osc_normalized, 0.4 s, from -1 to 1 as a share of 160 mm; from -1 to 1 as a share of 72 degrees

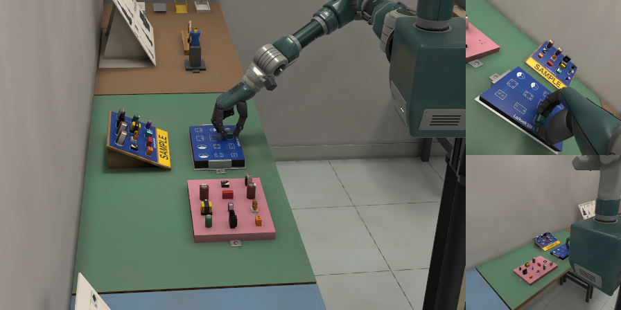R 454 -349 45, 1 2 -100, 100 10 2, 17, tips 15 30 124, 24 62 126, 6 62 125, -10 43 56, -22 42 51. Base. Camera 576 1558 954, -6 -89 -46, -100 6 3

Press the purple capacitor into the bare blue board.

[0.010, 0.262, 0.168, 0.000, 0.000, 0.000, 0.55, 0.000, 0.008, 0.000, 0.000, 0.009, 0.000, 0.000, 0.007, 0.000, 0.002, -0.009, 0.035, -0.003, -0.007, 0.026, 0.000, 0.000, 0.000]
